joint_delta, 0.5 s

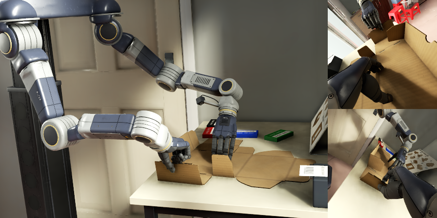R joints 7 32 -6 61 55 -96 -91, 495 -75 50, -1 24 -97, -7 97 24, 0, tips 20 50 121, 18 62 118, 6 44 75, -10 40 66, -22 39 60. L joints 39 50 -70 56 84 -71 -71, 528 167 16, -8 -3 -100, -25 97 -1, 76, tips 14 2 124, 21 -90 126, 3 -87 123, -12 -93 122, -27 -92 108. Torso joints 588. Base. Camera 1124 -1115 498, -52 83 -21, 85 51 -7

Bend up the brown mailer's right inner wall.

R403531392552303527686500t503528482i502482491r500500500l500500500 L488495498475502503490498t502495501i500498500m500496502r500500500l500499500 T499 B500500500
